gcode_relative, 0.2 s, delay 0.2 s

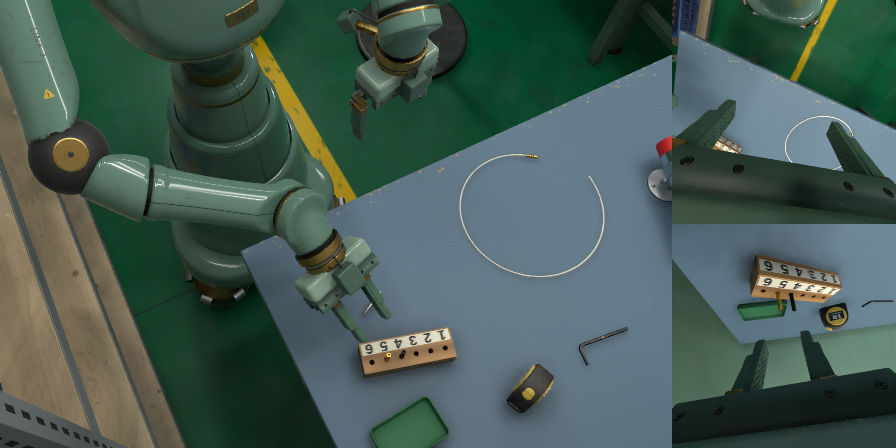R 615 -124 128, 77 7 -64, -10 100 0, 40. L 404 82 246, 0 0 -100, 0 100 0, 110. Camera 790 -357 1079, -32 28 -91, 63 78 2

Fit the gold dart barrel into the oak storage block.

M2
